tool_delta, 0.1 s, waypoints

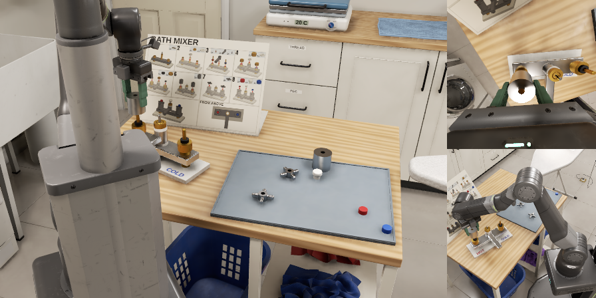R -256 564 1238, 0 100 0, 81 0 -59, 51. Base. Camera 737, 0 51 86, 100 0 0

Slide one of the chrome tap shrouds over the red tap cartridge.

R500500529500500502490 B500500500
